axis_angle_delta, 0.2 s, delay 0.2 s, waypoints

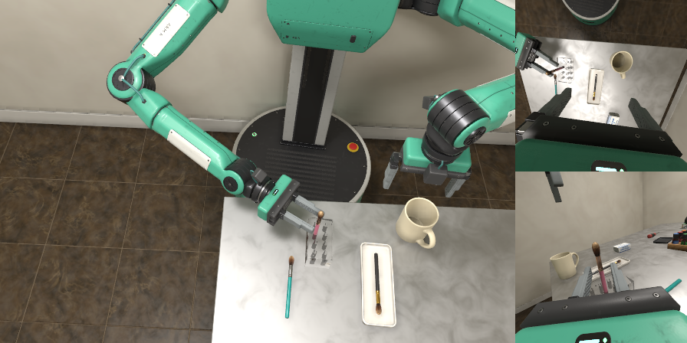R 632 24 104, 44 90 0, 90 -44 -2, 36. L 622 206 289, 0 0 -100, 0 100 0, 110. Camera 1158 -53 1092, -54 -6 -84, -14 99 2

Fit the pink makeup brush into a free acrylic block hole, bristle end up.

right position: -0.8 -1.8 0.2; rotation: -0.57 0.80 -0.18 0.2
left position: 0.0 0.0 0.0; rotation: 0.20 -0.96 0.19 0.1
